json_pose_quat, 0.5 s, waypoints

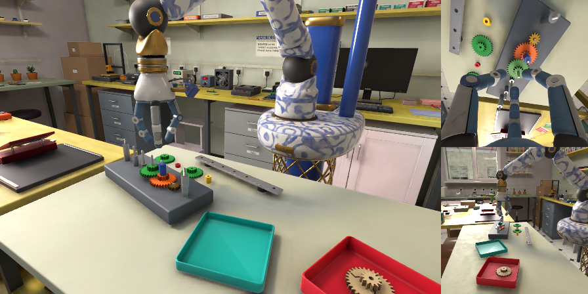R 565 -143 132, 0 0 -100, 97 -24 0, 32, tips 0 -25 146, 21 12 146, -21 12 146. Camera 945 296 327, -77 -53 -36, -57 82 1
{"arm": {"position": [0.565, -0.143, 0.132], "rotation": [0.002, -0.786, -0.618, 0.001], "gripper": 0.032, "thumb": [0.000, -0.025, 0.146], "index": [0.021, 0.012, 0.146], "middle": [-0.021, 0.012, 0.146]}}

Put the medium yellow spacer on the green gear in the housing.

{"arm": {"position": [0.483, -0.078, 0.096], "rotation": [0.002, -0.770, -0.639, 0.001], "gripper": 0.034, "index": [0.022, 0.012, 0.147]}}
